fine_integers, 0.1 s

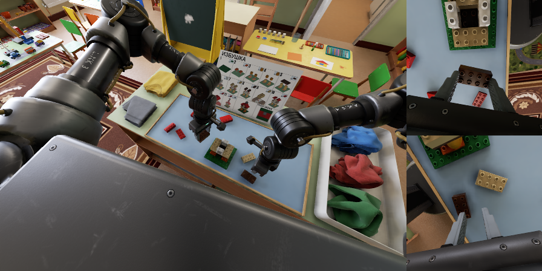R 363 -139 89, 0 0 -100, 94 -33 0, 31. L 429 129 123, 0 0 -100, -88 48 0, 57. Base. Camera 128 21 669, 47 16 -87, 33 -95 0
36281,-13918,8850,25628,18112,-2,3061,42850,12877,12309,-16044,26986,67,5658,0,0,0

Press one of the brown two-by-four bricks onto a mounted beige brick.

36279,-13930,8848,25630,18113,5,3061,42033,8596,14361,-18340,25496,81,4670,2,0,5
